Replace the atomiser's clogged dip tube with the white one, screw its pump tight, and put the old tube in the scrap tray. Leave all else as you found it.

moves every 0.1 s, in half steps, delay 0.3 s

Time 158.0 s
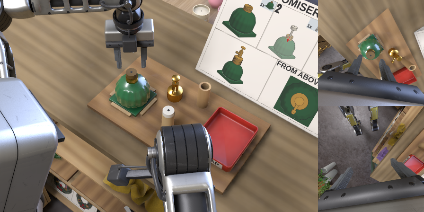C553 R509659315500600500483500599110e513637250 L485685426500600500600500506050e413632414

L500524500
L500516500
L498510499
hold
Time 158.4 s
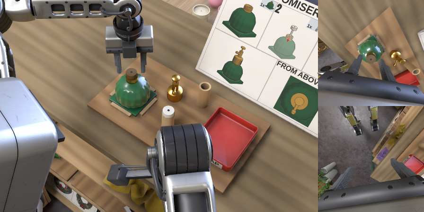C553 R509659315500600500483500599110e513637250 L484692426500600500600500505050e413635415

hold
L502498501500500500460
L502498501500500500460
L500500500500500500467
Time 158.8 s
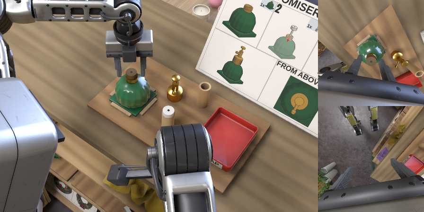C553 R509659315500600500483500599110e513637250 L484693426500600500600500505050e413635415

hold
hold
hold
L500482500500502500500
L500460500500506500500
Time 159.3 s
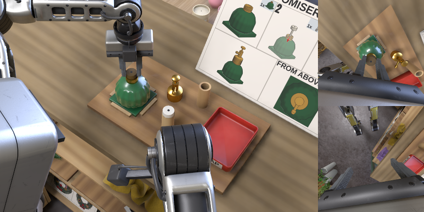C553 R509659315500600500483500599110e513637250 L484693426500600500600500505028e413635415

L500436500500508500500
L500420500500512500500
L508416495502514501500
L522426488504516500500
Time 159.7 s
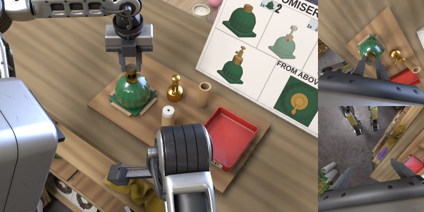C553 R509659315500600500483500599110e513637250 L484685426500600500600500502028e413633414

L551456471510518499500
L578488455515520498500
L591502449519520496500
L592504447519522496500e572480484
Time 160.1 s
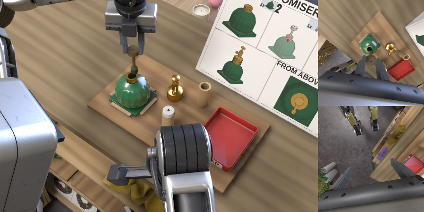C553 R509659315500600500483500599110e513637251 L490670423500600504599500489028e419625410

L592504447519522496500e574496492
L594506448519520493500e577504494
L594510448520520491500e576510496
L593518450521520490500e577516494
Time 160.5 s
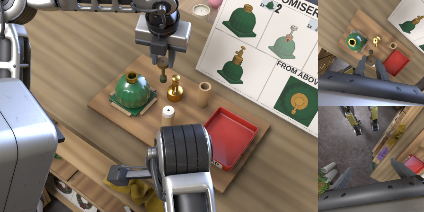C553 R509659315500600500483500599110e513637251 L512670410505598520596501472028e435620405

L588534454521520490500e576524496
L583548458522518488500e573532497
L576558463523516486500e568540501
L564560467522514488500e563544502
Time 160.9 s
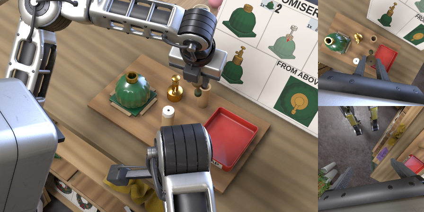C553 R509659315500600500483500599110e513637251 L529674400513594532591501459028e453623403

L545548477516510489500e546538503
L529532488510506492500e527522498
L513514494
L504504498501502498500
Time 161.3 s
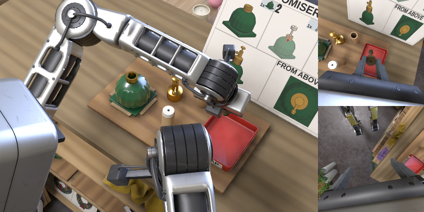C553 R509659315500600500483500599110e513637251 L543686393524587544587501450028e466631403

hold
hold
hold
L500520500500498500507
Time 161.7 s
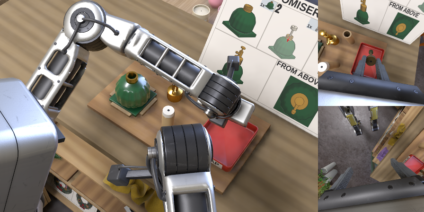C553 R509659315500600500483500599110e513637251 L544688392527585545586500449028e467632403

L499540502
L500550500
L498550496
L493542489
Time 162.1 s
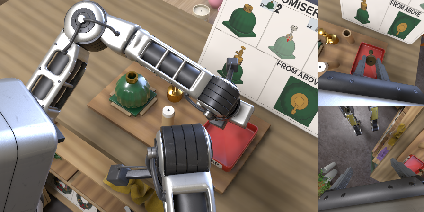C553 R509659315500600500483500599110e513637251 L544692392527585545586500449028e468633403

L488534478
L486532477e509510501
L487538480e511514502
L489538484
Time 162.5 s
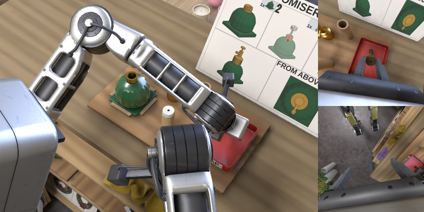C553 R509659315500600500483500599110e513637251 L543701389527585545586499449029e470635403

L491536485
L493534489
L495528492500500500522
L498518496
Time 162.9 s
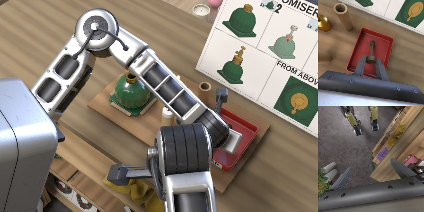C553 R509659315500600500483500599110e513637251 L540709385527585545586500449028e472638402

L499506497
hold
hold
hold
